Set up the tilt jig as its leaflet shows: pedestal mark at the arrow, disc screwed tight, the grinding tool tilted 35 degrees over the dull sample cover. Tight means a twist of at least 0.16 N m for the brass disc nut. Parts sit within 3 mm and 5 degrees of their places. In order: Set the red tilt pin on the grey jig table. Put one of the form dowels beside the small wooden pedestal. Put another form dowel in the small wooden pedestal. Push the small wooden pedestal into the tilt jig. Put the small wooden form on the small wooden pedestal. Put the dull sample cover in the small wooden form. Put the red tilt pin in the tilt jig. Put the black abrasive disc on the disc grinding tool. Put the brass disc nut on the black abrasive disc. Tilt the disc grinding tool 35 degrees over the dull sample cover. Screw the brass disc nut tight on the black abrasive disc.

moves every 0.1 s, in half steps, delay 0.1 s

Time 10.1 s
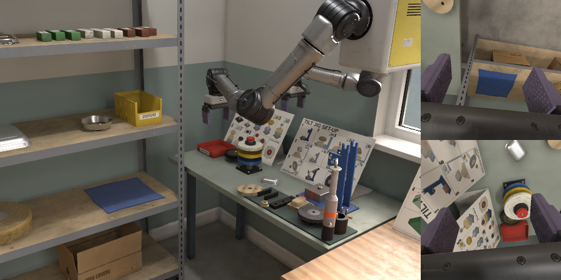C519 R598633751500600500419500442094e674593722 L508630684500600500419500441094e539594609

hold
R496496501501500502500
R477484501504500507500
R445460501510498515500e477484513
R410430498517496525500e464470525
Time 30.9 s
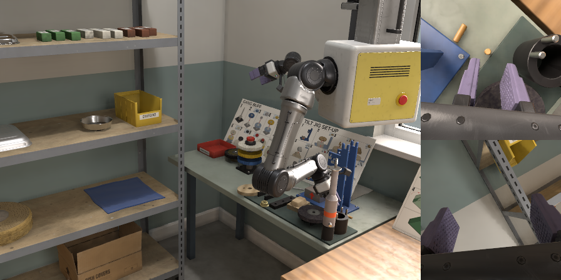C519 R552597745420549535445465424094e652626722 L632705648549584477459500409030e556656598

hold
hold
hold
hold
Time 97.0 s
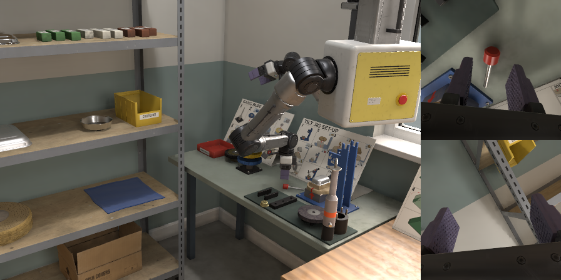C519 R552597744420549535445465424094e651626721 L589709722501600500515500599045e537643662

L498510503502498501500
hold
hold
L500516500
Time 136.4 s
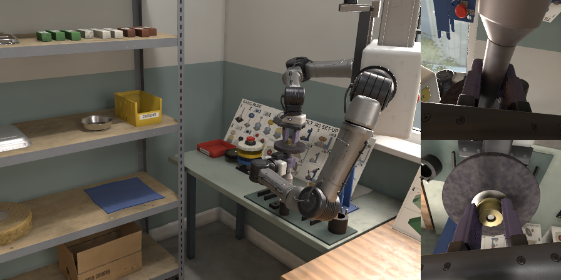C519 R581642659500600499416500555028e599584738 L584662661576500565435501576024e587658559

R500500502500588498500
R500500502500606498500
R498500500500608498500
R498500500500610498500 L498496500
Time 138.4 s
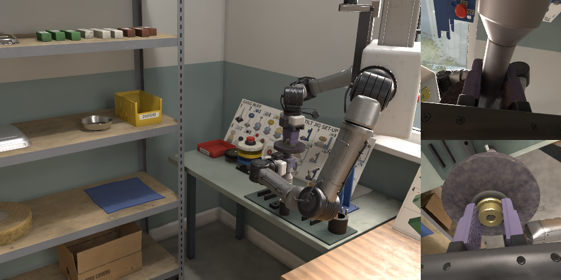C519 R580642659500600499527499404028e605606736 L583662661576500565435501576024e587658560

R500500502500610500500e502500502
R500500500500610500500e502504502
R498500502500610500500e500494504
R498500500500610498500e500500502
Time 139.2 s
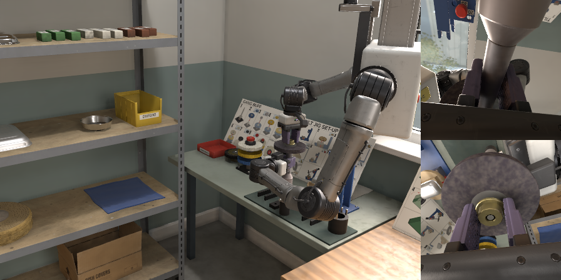C519 R581642659500600499404500471038e607612735 L584662661576500565435501576024e587658560

R498500502500440500500
R498498502500396502500
R498498500500388502500
R500498500500388500500
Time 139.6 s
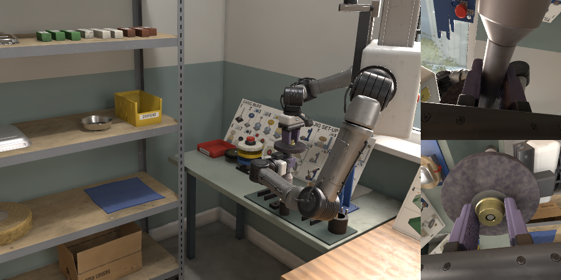C519 R580642659500600499436499423035e605606736 L584662661576500565435501576024e587658559

R500498500500390500500
R498498500500390500500e488466507
R498498500500388500500
R498500500500388502500
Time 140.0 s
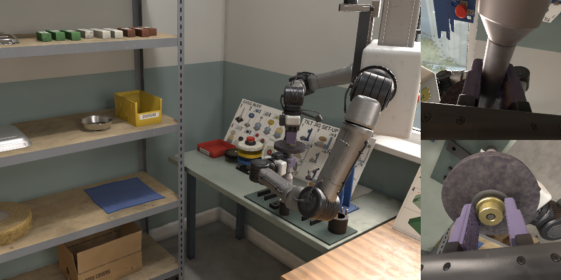C519 R580641659500600499511499401035e603599738 L584662661576500565435501576024e587658559

R500500500498388502500
R500500500500390500500
R500498500500390500500e488464501
R498498500500390502500
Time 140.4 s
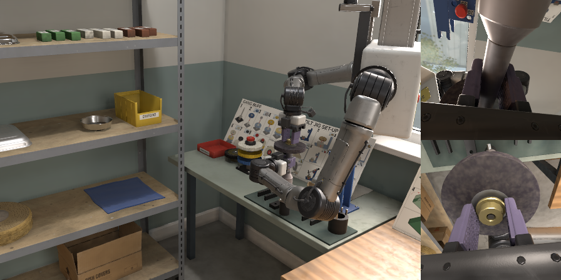C519 R580642659500600499579499439035e601593738 L584662661576500565435501576024e587658560

R500500502500388502500
R500500500500388500500
R500498500500388500500
R498498500500390502500
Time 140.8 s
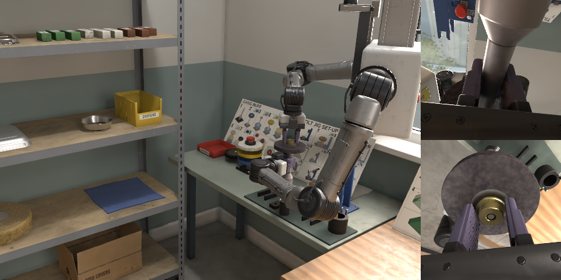C519 R581641659500600499599500516035e599587738 L584662661576500565435501576024e587658560

R500500502500390502500
R500500502500388502500
R500500500500388500500
R500500500500390500500
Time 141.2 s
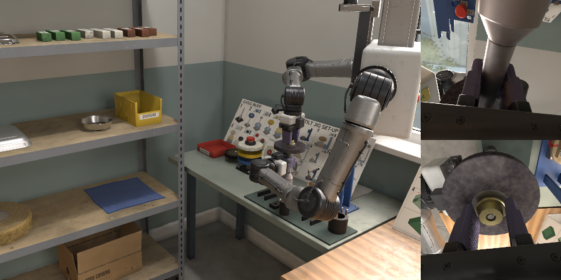C519 R581642659500600499557501582035e598582738 L584662661576500565435501576024e587658559

R498500500500390502500e492472495
R498498502500388502500
R498498502500388500500
R500500500500388500500
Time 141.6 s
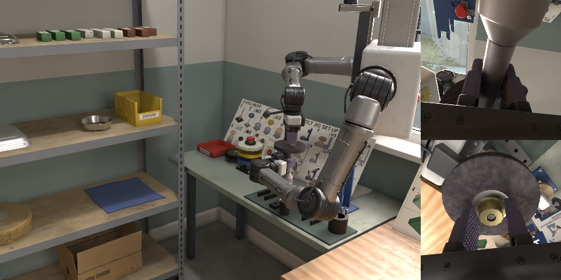C519 R581641659500600499481501598035e597577737 L584662661576500565435501576024e587658559

R500500500500388500488
R500500502500388502500
R498498502498404502500
R498498500498478500500
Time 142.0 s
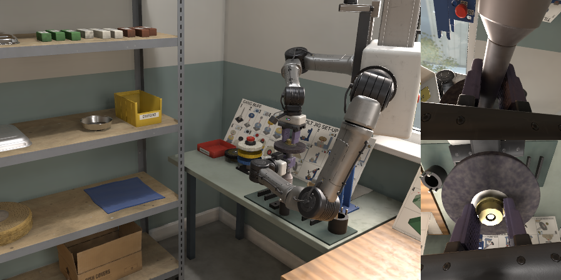C519 R581642659500600499417500556029e596573737 L584662661576500565435501576024e587658559

R498498500500560498500
R500498500500604498500e504514504
R500500500500612500500
R498500500500612500500
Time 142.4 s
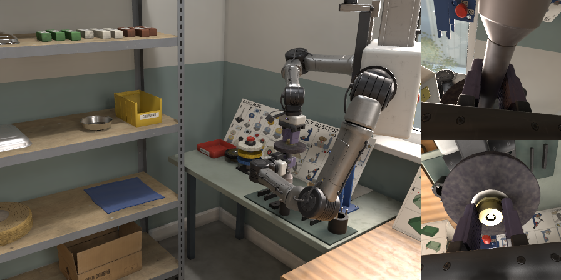C519 R581642659500600499462501593029e597576737 L584661661576500565435501576024e587657560

R498500500500612498500
R498498500500612498500
R498498500500612500500
R498500500500610500500
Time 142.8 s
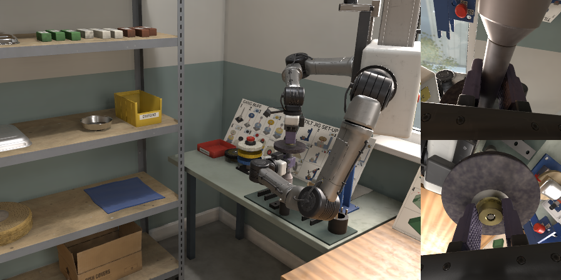C519 R581642659500600499541501591029e598581738 L584661661576500565435501576024e587657560

R498500500500610500500e504520500
R498498500500612498500
R498498500500612498500
R500500500500612500500
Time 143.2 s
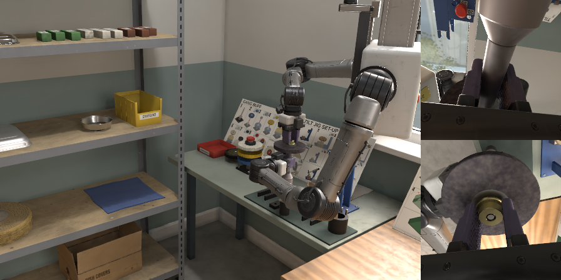C519 R581642659500600499594500534029e599586738 L584661661576500565435501576024e587658560

R500500500500612500500
R498498500500612498500
R498498502500610498500
R498500502500610498500e508522499
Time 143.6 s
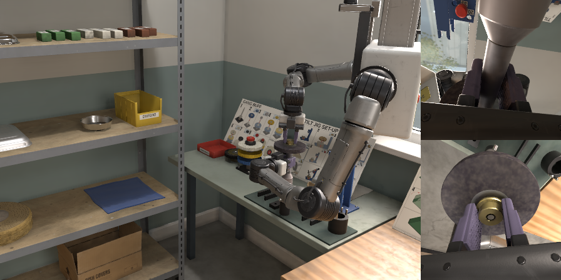C519 R580642659500600499590499456029e601592738 L584661661576500565435501576024e587658560

R500500500500612500500
R498498500500612500500
R498500500500612498500
R498498500500612498500
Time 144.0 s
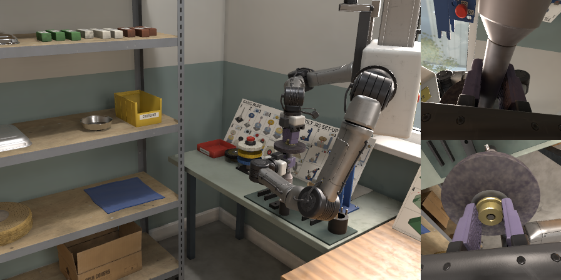C519 R580642659500600499530499405029e603598738 L584662661576500565435501576024e587657560

R500498500500610500500
R500500500500610500500e510526497
R500500500500604500500
R498498502500568500500
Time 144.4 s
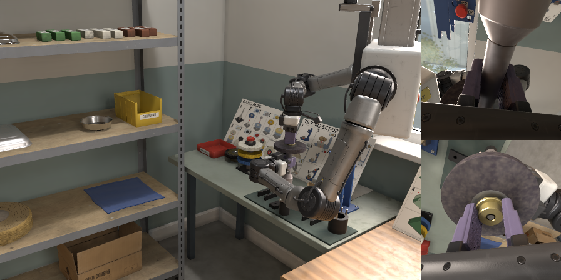C519 R581642659500600499454499411029e605604737 L584662661576500565435501576024e587657560

hold
R498498500500504500500
hold
R498498500500508500500
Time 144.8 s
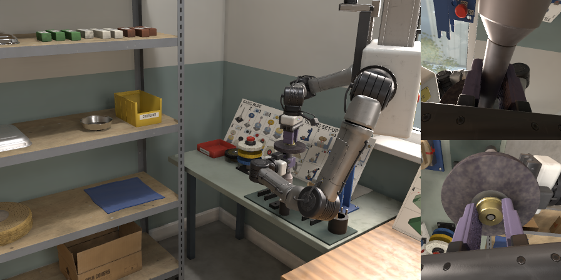C519 R580642659500600499443500418029e605605736 L584662661576500565435501576024e587657560

R500498500500544500500
R500498502500586500510
R500500500500606500507e510528493
R500500500500596498500
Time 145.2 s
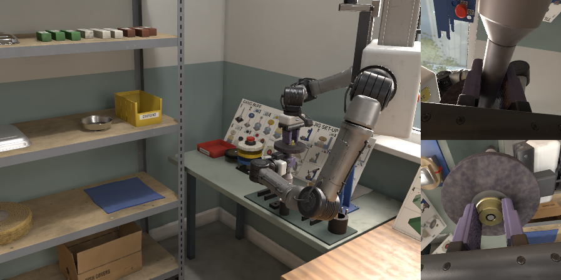C519 R581642659500600499410500455029e607609735 L584662661576500565435501576024e587657560

R498498500500522500500
R498500500500440502500
R498500502500396502500
R500500502500388500500
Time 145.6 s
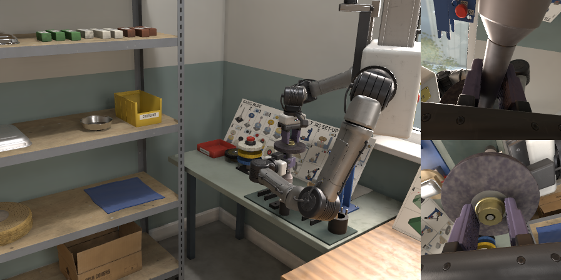C519 R580642659500600499422499437036e606608736 L584662661576500565435501576024e587658560

R500500500500390500500
R500500500500390500500e486462507
R498498500500388500500
R498498500500388500500
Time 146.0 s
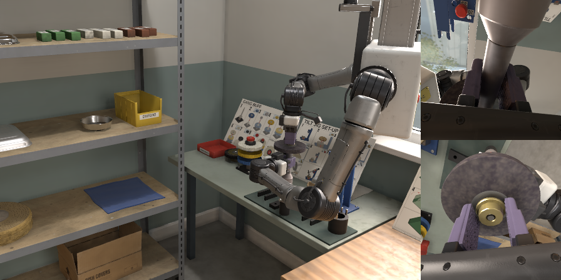C519 R581642659500600499491499400036e603600737 L584662661576500565435501576024e587658560

R498500500498388502500
R500500500498388502500
R500498500500390500500
R500498500502390500500
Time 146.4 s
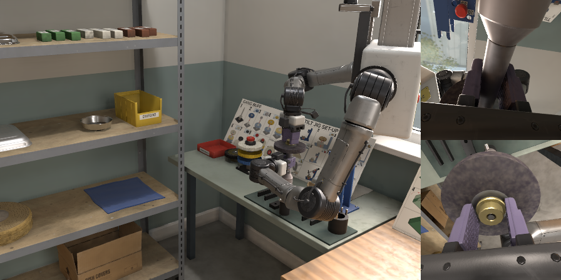C519 R581642659500600499566499425036e602595738 L584662661576500565435501576024e587658559

R498500500500388502500
R500500500500388502500e492470505
R500500502500390500500
R498498500500390500500
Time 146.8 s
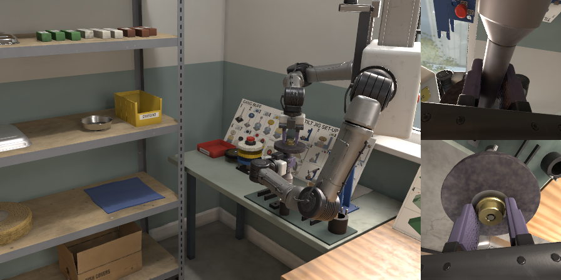C519 R581642659500600499600500495036e600589738 L584662661576500565435501576024e587658559

R498500500500390502500
R500500500500388502500
R500500502500388500500e492468499
R500498502500388500500
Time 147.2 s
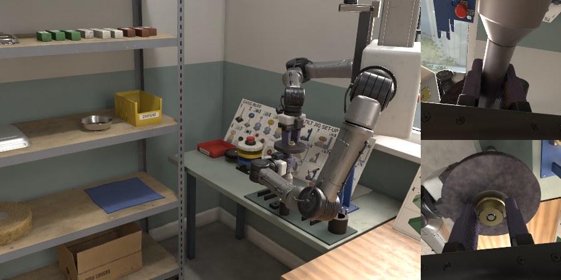C519 R581642659500600499572500569036e598583738 L584662661576500565435501576024e587658560

R498498502500390502500
R500500500498388502500
R500500500500388500500
R500500500500388500500
